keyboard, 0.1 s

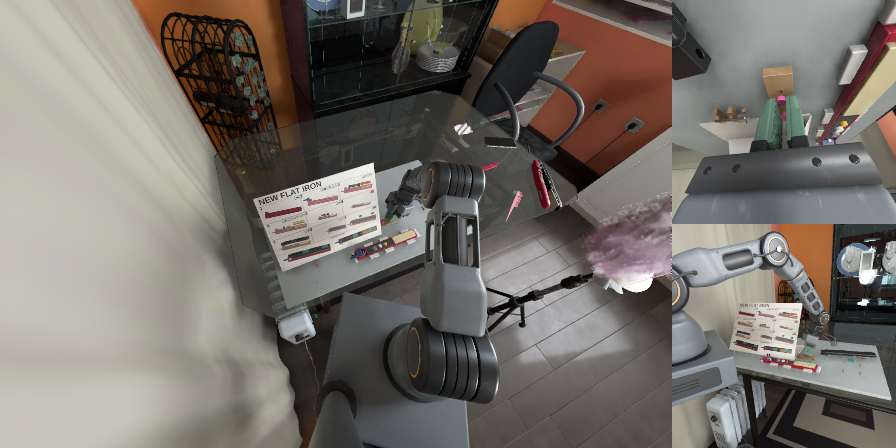R 225 780 521, -24 96 -14, 47 -1 -88, 9. Base. Head 12 58. Camera 828, 0 85 53, 100 0 0

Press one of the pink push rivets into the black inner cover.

> a2 r9 s10 x9
